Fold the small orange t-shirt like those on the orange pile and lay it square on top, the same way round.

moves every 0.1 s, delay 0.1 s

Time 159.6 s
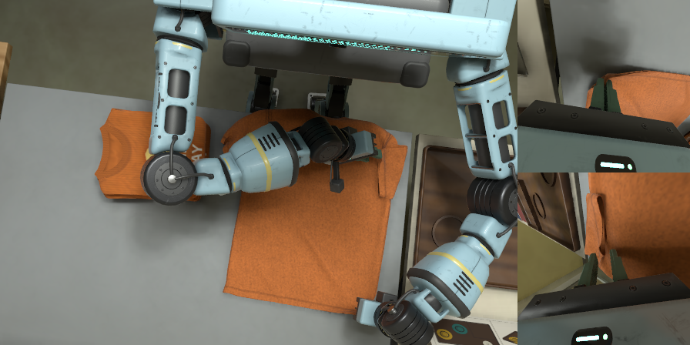C584 R568792291566575496426565485023e459732272 L563795206486599501403486519003e619747265

R501508493505508499500
R502507493506509499500
R503506493505508500500
R505504495503506500500
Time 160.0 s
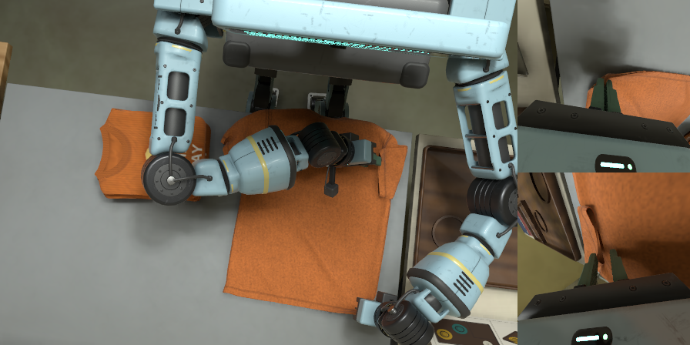C584 R568795288567574494426567500023e458737272 L563795206486599501403486519003e619748265

R509503497
R511502497
R512500498e512498499
R512500499e512497499
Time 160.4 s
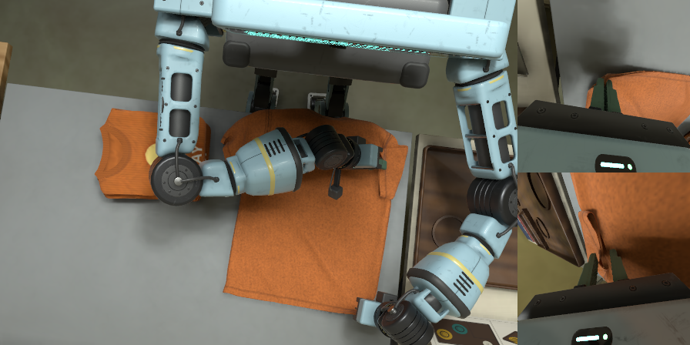C584 R572796286566574493426567504023e461740273 L563795206486599501403486519003e619747265

R510500499
R508499499
R506498499
R504498499
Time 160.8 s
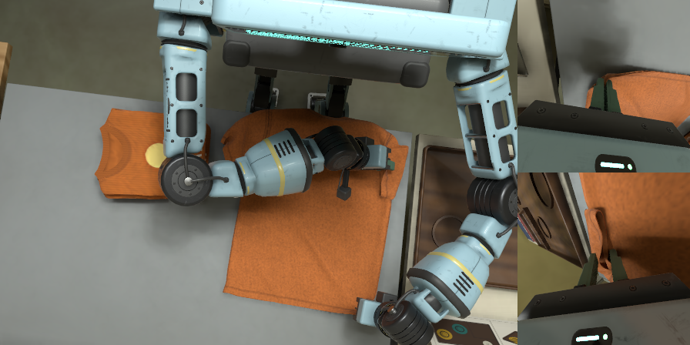C584 R576796286566574493426567504023e466739272 L563795206486599502403486519003e619747265

hold
R501499500
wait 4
R501499500500500500477
R502498500
